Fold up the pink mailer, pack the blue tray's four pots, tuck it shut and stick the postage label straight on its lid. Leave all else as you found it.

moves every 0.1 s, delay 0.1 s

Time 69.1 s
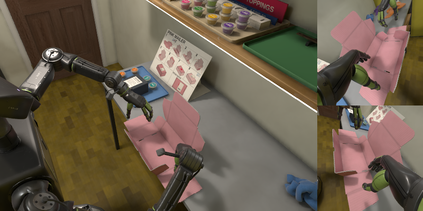C543 R519716398486599503505497600052t515513625i521580625m504580625r487580621l473580609e489706320 L476713456508598484402511516093t515507624i521399626m504399625r487399621l472401605e379651491

R480503539502472488500t500504500 L491501499499488498500
R480503539502472488500t500500499i500499500m500499500 L491500498499488498500e492494500
R481504538502472488500t500505499i500497499m500498499 L490500498499487498500e492495500
R484510533502474489500t499500500i500499500m500499500 L490500498499487498500
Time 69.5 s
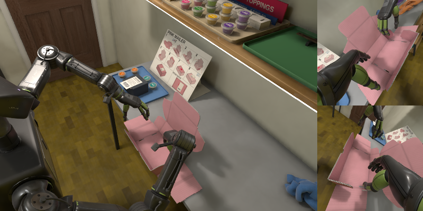C543 R512718413501600503467497594046t515515624i521577625m504577625r487577621l473579609e489704331 L473713455513598484401513500093t515507624i521399626m504399625r487399621l472401605e376649491

R487518528502479491500t500504500i500498500m500499500 L491501498498487498500
R493531519501488495500t500500501i500501500m500500501 L492500497498487498500
R498542511501496498500 L491501497499487498500
R500537504t500499500i500501500 L491500497499487498500
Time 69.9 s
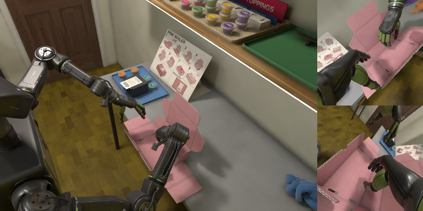C543 R508729424510599506444500583043t515518625i521576625m504576626r487577621l473579609e487703342 L469714455519597484403516480093t515507624i521399626m504399625r487399621l472401605e372651492

R500527501 L491500497498488498500
R500519500 L491500497499488498500
R499516499 L490501497499487498500
R499515499 L491500497498487498500
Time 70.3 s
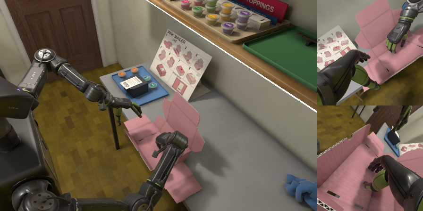C543 R509740426510599507444500583044t515517624i521576625m504576626r487577621l473579609e484709342 L465714454525596487409518461093t515507624i521399626m504399625r487399621l472401605e370655493

R500518498 L492501497499489498500
R500519498 L496501498500493499500
Ri500502501
Rt501503500
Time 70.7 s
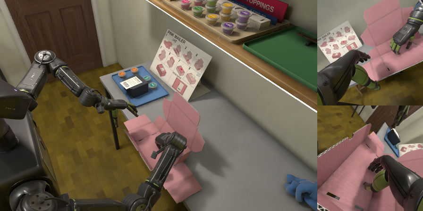C543 R508741426511599508444500583045t514515624i521574625m504576626r487577621l473579609e483709342 L462714453529595489416520449093t515507624i521399626m504399625r487399621l472401605e371657493

Ri500503501
Rt501504500
Rt501505501i501504502
Ri501505502 L503500500
Rt502506501 L504501500
L504502501
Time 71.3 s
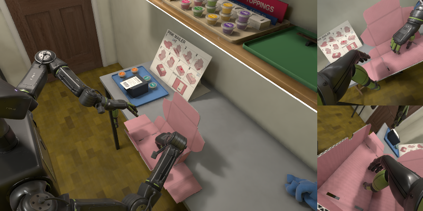C543 R508740426511599508444499583044t515515625i521574626m504576626r487577621l473579609e483709342 L463714453529595489416519449093t515507624i521399626m504399625r487399621l472401605e371657493

Rt501506500i501506501
Ri501506500
hold
Rt501506499i501506500 L502505500
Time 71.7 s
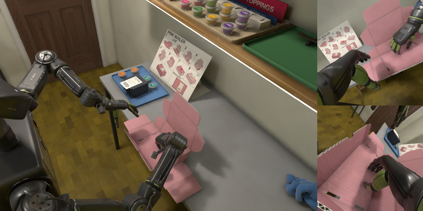C543 R508740426511599508444499583044t515516625i521575625m504576626r487577621l473579609e483709342 L463715453528595489416519449093t515507624i521399626m504399625r487399621l472401605e371657493

L503524500e506509501
Ri500506501 L505543501e511520501
L508546503499500499500e512524500
Rt502506500 L511538506499499499500e512521499
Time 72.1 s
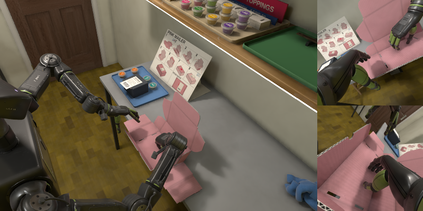C543 R509741426511599508444499583044t515517624i521576625m504576626r487577621l473579609e483709342 L464727453528595489416519449093t515507624i521399626m504399625r487399621l472401605e374661493

L517516512498497499500e509509499
L522497516496494499500e509498498
L523493514493488501500
L522496509491482503500
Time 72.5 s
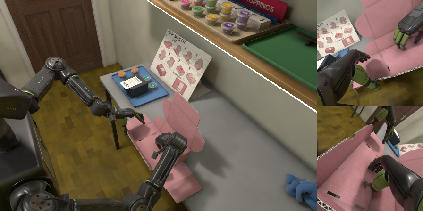C543 R508741426511599508444499583044t515517624i521576625m504576626r487577621l473579609e483709342 L471733458530594487420518442093t515507624i521399626m504399625r487398621l472401605e379666493

Rt502507500i501506501 L520498505490479504500t501500500
L518499500490478504500
L515500494492478503500e532498488
L514501487494480504500t503498501
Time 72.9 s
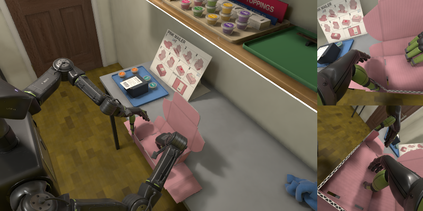C543 R509740426511599508444499583044t515517624i521576625m504576626r487577621l473579609e483709342 L479732459530594482445502416094t511508624i521399626m504399625r487399621l472401605e392665489

Rt502507500 L514502478494486504500t506499501
L513503474494493503500t508501501
L508503483496497502500t508503500
L501501499500500501500
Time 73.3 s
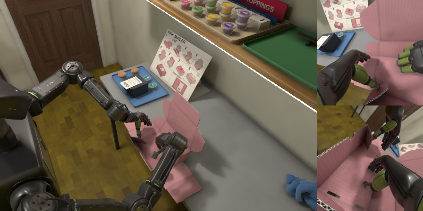C543 R509740425511599508444499583043t515518624i521577625m504576626r487577621l473579609e484709342 L484733451529594479457493410092t517506625i521399626m504399625r487399621l472401605e403666484

L492499521504507498500t502502499
Ri500505501 L486499537505515496500e458496520
L483501539502525497500t499502499e447494521
L485502533500531499500t497501500e449495516
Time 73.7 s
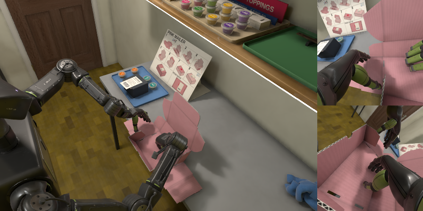C543 R509740425511599508444499583043t515518624i521577625m504576626r487577621l473579609e483708342 L479732462527593477438499421093t518508624i521399626m504399625r487398621l472401605e388665491

L492503527498528500500t497500500e464492509
L499502522497522500500e483488503
L503500520498520500500t499499500e494484500
L505501519498519501500e500490499
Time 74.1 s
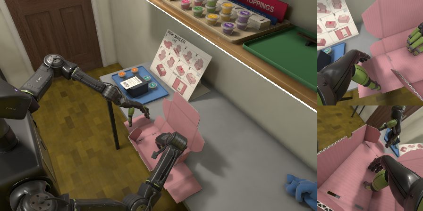C543 R509740426511599508444499583044t515517624i521576625m504576626r487577621l473579609e484709342 L476733471519592467416498446093t516507624i521399626m504399625r487398621l472401605e378662493

Ri500506501 L509501518497516501500
L513501518497514501500
L515502517497514501500
L514502516497514501500
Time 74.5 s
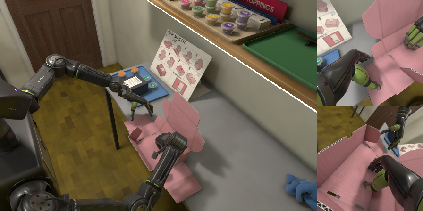C543 R509740426511599508444499583044t515517624i521576625m504576626r487577621l473579609e483709342 L479733479510591461406496467093t515507624i521399626m504399625r487398621l472401605e381662492

L514502513497514501500
L520504502497514501500
L524505490497511501500
L515505479499502501500
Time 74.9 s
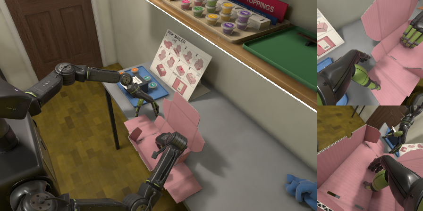C543 R509740426511599508444499583044t515517625i521576625m504576626r487577621l473579609e484709342 L486734483500590456401493487093t515507624i521399626m504399625r487398621l472401605e390672490

L502503474502492500500
L493501476504488499500
L489501480505488498500i501500499
L489502483505488497500
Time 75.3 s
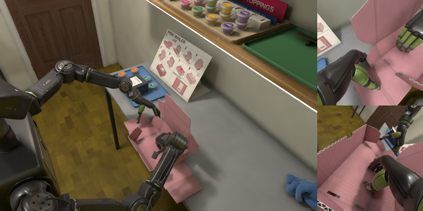C543 R509740426511599508444499583044t515517625i521576626m504576626r487577621l473579609e483709342 L486735472506591460404495474093t515507624i521399626m504399625r487398621l472401605e389665490

L490503484505489497500i501501499e495476500
L493503485504491497500e496487500
L495503486504492496500e495503502
L495503487505491496500e492516504
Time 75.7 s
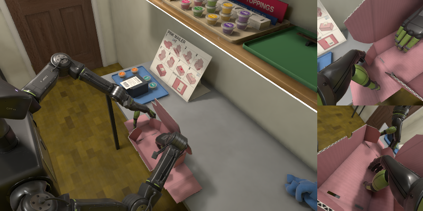C543 R509740426511599508444499583044t515517624i521576626m504576626r487577621l473579609e483709342 L483736465515593466407501462093t515507624i521399624m504399625r487398621l472401605e388659490

L496503486505491496500i500500501e492522504
Ri500507501 L504501481503494496500i500501501
L512501474501497498500
L517501470
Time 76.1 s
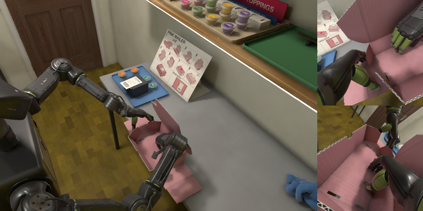C543 R508740426511599508444499583044t515517625i521576626m504576626r487577621l473579609e484709342 L482737457524593473412509453093t515507624i521399625m504399625r487398621l472401605e386666491

L518501470501500500500i501501501
L519501469e528503488
L519501470e529502486
L513501481499500500500t504501500
